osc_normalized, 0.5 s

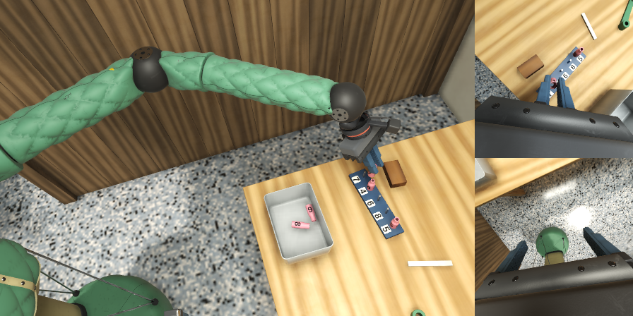R 619 -169 294, 0 0 -100, 0 -100 0, 110. L 1070 208 123, 34 -37 -87, -74 -67 0, 14. Camera 817 -199 956, -9 52 -85, 98 -11 -17

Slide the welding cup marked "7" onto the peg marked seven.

[0.003, 0.005, -0.001, 0.000, 0.000, 0.000, -1.00, -0.032, 0.143, -0.127, -0.001, 0.000, 0.012, 0.86]
